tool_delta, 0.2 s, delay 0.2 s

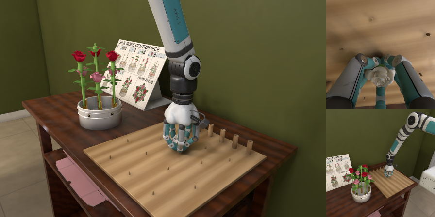R 65 391 662, 0 100 0, -94 0 35, 8, tips 0 -12 145, 11 -4 145, 8 10 145, -7 10 145, -11 -4 145. Base. Camera 418, 1 37 93, 100 -3 0

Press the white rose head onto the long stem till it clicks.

R497509448500500502521t500527479i462513464m477469466r523468465l537512466 B500500500
